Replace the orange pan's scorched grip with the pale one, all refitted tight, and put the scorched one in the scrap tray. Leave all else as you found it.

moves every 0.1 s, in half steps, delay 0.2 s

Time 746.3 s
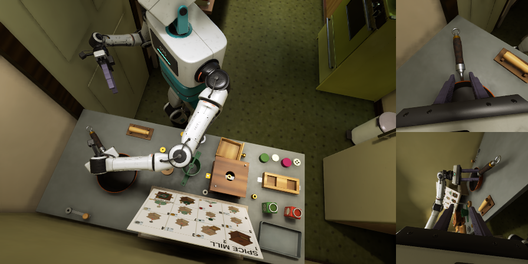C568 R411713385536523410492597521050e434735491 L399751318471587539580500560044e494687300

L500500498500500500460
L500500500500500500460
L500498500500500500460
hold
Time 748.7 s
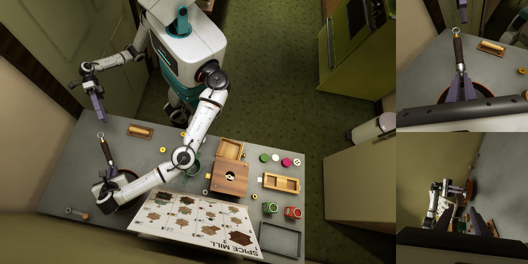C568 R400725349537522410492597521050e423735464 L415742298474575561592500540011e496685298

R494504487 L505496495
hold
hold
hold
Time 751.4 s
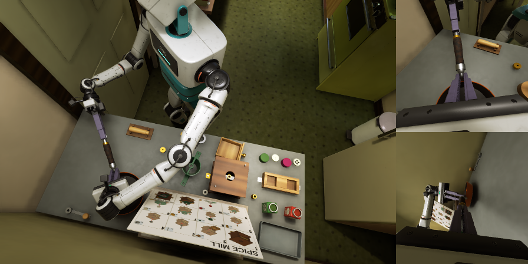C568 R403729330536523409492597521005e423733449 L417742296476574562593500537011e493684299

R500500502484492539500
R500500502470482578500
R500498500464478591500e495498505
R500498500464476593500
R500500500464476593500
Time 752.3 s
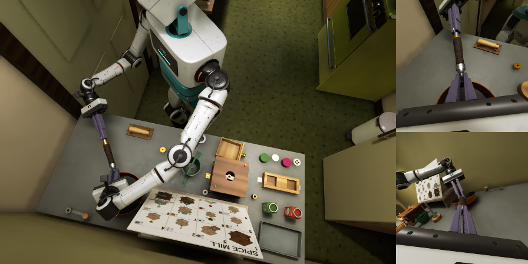C568 R403729330535523409414545478005e421732451 L417742296476574562593500537011e493684299

R500500500464476591500
R500500500464476591500
R502498500464476593500e498498502
R502500502464476593500
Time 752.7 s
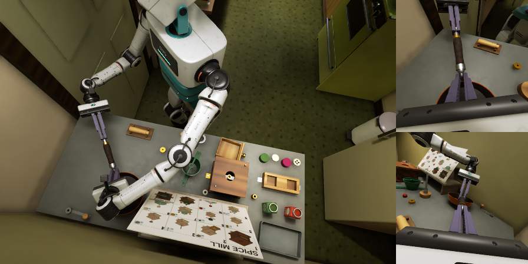C568 R403729330535523409413473459005e420732452 L417742296475574562593500537011e493684299

R500500502466478589500
R500500502475482569500
R500498500483488545500
R500500500491494522500
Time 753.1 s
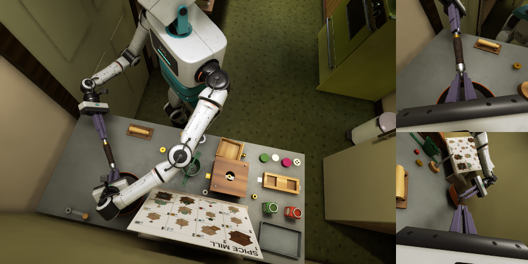C568 R403729330535522409460416464005e419731453 L417742296475574562593500537011e493684299

R500500502
hold
hold
hold
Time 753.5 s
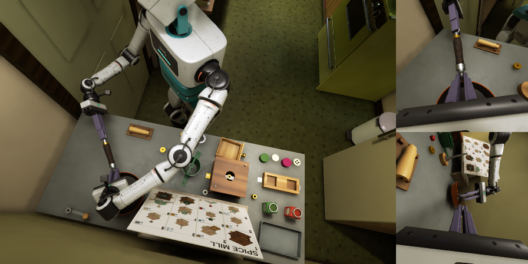C568 R403729330535522409481407469005e418731453 L417742296476574562593500537011e493684299

hold
hold
R500498502
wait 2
R500498502500500502540
R500498502500500502540
R500498502500500500540 L500498500
R498500502500500500540
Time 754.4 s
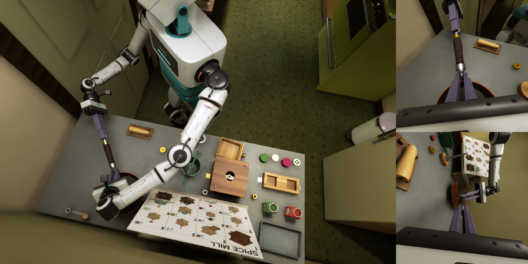C568 R403729330535523409481407469005e418731454 L417742296475574563593500537011e493684299

R500500502500500500528
hold
hold
hold
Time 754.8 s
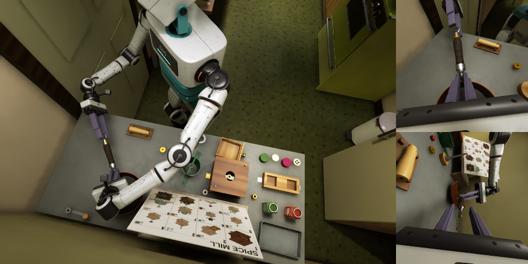C568 R403729330535523409481407469045e418731454 L417742296476575562593499537011e492684299

R500500500509506478500
R500500500524516437500e507502493
R500500500536522409500
R500500500539524403500
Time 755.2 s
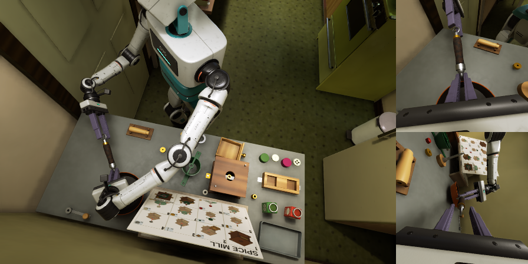C568 R403729330535523409468412466046e418731454 L417742296476575562593500537011e492684299

R500500500539524403500e505504495
R502500500539526401500
R502500500539526401500
R500498500539526401500e507502493
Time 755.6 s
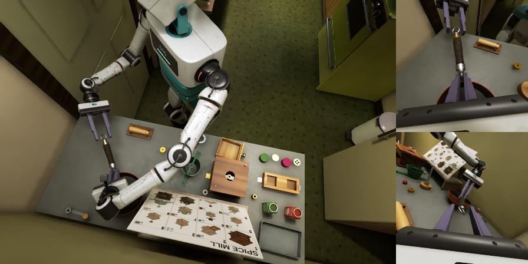C568 R403729330536523409414470459046e420732452 L417742296476575562593500537011e493684299

R500498500539524401500
R500500500539524401500
R500500502539526403500e509504494
R500500502539526403500
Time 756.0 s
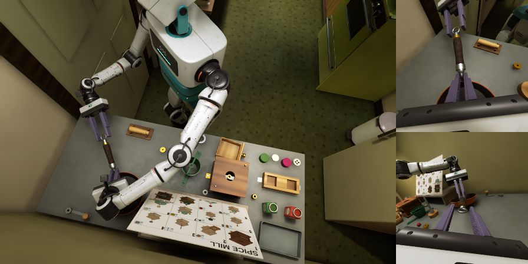C568 R403729330536523409415548479046e421732451 L417742296476574562593500537011e492684299

R502500500539526401500
R500500500539524401500
R500498500539524401500e510504488
R500498500539526403500
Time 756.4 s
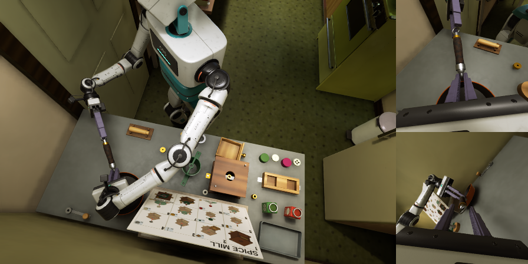C568 R403729330535523409471595513046e423733450 L417742296476575562593500537011e492684299

R502500500539526403500
R500500500539524401500
R500500500539524401500e512502486
R500498500539524403500
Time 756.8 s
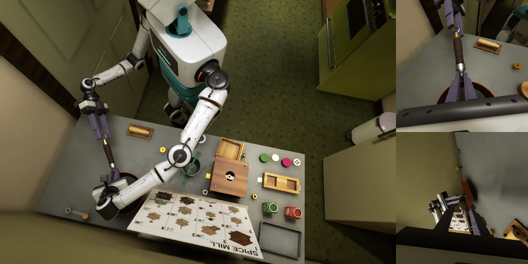C568 R403729330535523409546580538046e425734448 L417742296476574562593500537011e492684299

R502500502541526402500
R500500500541526400500
R500500500533522416500e514502486
R500500500523514442500
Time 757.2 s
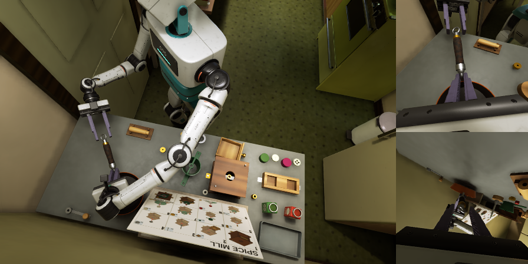C568 R403729330535523409591513539046e427734446 L417742296476575562593500537011e492684299

R502500500513508468500
R500498500504504487500
hold
hold
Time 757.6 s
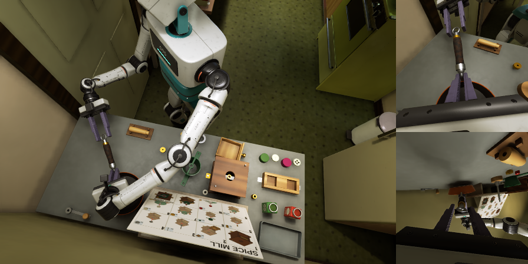C568 R403729330535523409592472528046e429734444 L417742296476575562593500537011e492684299

R500500502500498500460
R500500502500500500460
R500500500500500500460
R502500500500500500462
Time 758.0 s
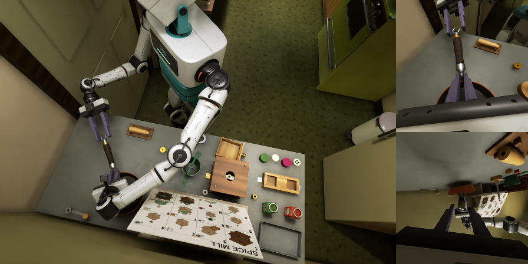C568 R403729330536523409591471529046e429734444 L417742296476575562593500537011e492684299

hold
hold
R502498500492492524500
R502498500476482563500
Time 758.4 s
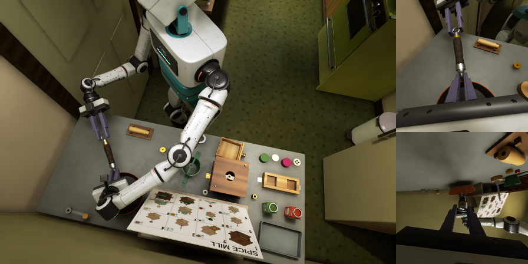C568 R403729330535523409592471528030e429735444 L417742296476575562593500537011e492684299

R502500500466476589500
R502500500461474597500e489498508
R502500500461474599500
R502500500461474599500
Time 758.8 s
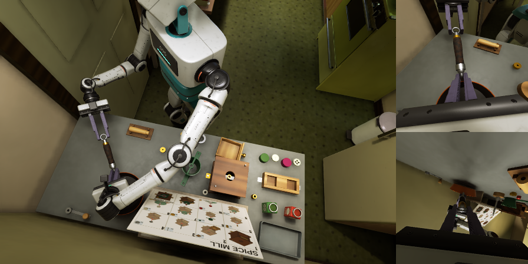C568 R403729330535523409588524540030e427734446 L417742296476574562593500537011e492684299

R502500500461474599500
R500500500463474599500e491496506
R500500500463474599500
R500500500461474599500
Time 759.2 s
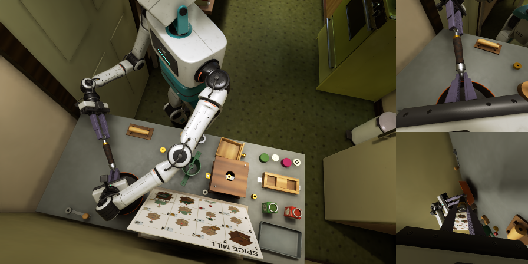C568 R403729330535522409545581537030e425734449 L417742296475574562593500537011e493684299

R500500500461474599500
R500498500463476599500e490496504
R500498500464476601500
R500500500462476601500
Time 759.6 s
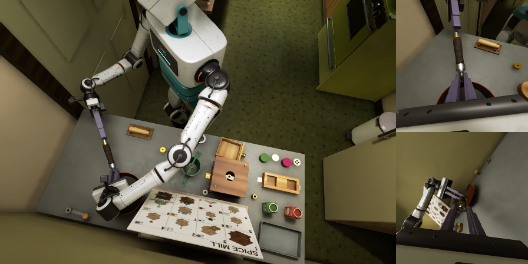C568 R403729330536522409462592507030e423733450 L417742295475574562593500537011e493684299

R500500500461476599500
R500498500461476599500e494498503
R500498498461476599500
R500498498461476599500
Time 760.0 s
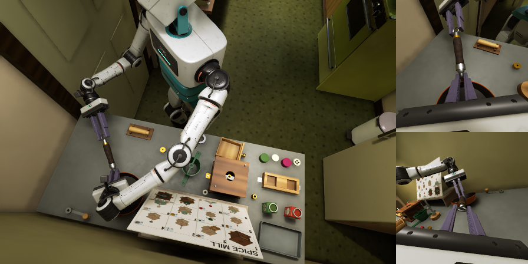C568 R403729331536522409411538474030e421732452 L417742296475574563593500537011e492684299

R500498500461476599500
R502498500461476599500e498500502
R502498498461476599500
R502500498461476599500
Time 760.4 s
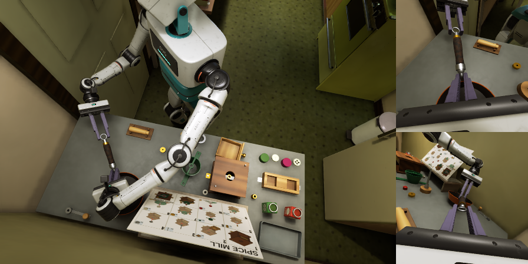C568 R403729331536523409419460458030e419732453 L417741296476574563593500536011e492684299

R502500500465478585500
R502498500475486559500
R502498500487492532500
hold
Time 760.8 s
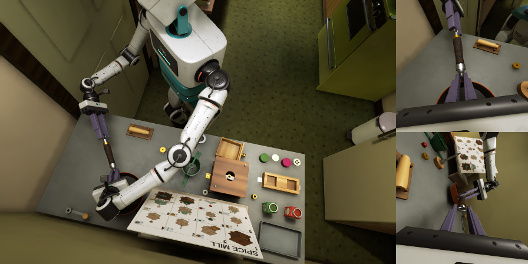C568 R403729331535523409471410466030e418731454 L417742296476574563593500536011e492684299

R502500500498500502500
hold
R502498500
R502498500500500498516
hold
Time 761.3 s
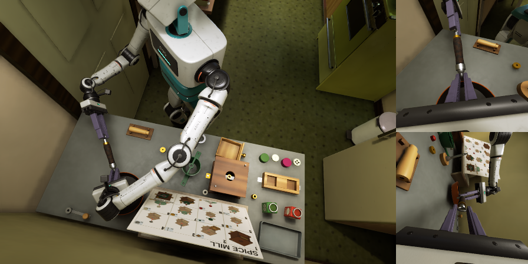C568 R403729331535523409481407469030e418731454 L417742296476574563593500536011e492684299

hold
hold
hold
hold
R498502502509506478500e507502495
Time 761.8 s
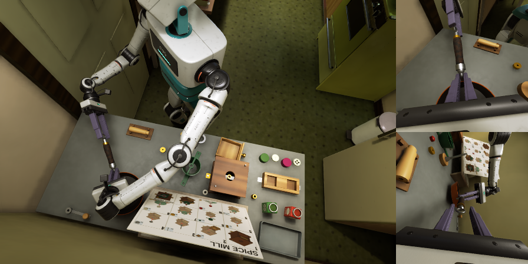C568 R403728330535523409481407469046e418731454 L417742296476575562593500537011e492684299

R498500502525516439500
R500500500534522411500
R500500500539524403500
R500500500539526401500e507504495
